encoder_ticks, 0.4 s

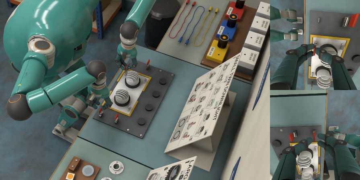R joints 117 99 -62 129 -69 95 59, 401 -282 77, -1 -1 -100, -100 -2 1, 13, tips 0 -16 145, 12 15 147, -12 14 146. L joints 150 42 -94 108 -62 76 93, 400 -31 60, -6 0 -100, 100 4 -6, 0, tips 0 7 144, 12 -8 145, -12 -9 145. Torso joints 266. Base. Camera 878 -997 1347, -24 54 -81, 90 43 2
3375,3177,1339,3521,1258,3130,2717,13,0,-16,145,12,15,147,-12,14,146,3752,2530,981,3274,1345,2911,3106,0,0,7,144,12,-8,145,-12,-9,145,266,0,0,2048

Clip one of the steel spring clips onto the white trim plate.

3346,3173,1327,3530,1227,3100,2723,13,0,-16,145,12,15,146,-12,14,146,3756,2532,985,3272,1351,2918,3105,0,0,-18,128,12,13,135,-12,11,135,266,0,0,2048
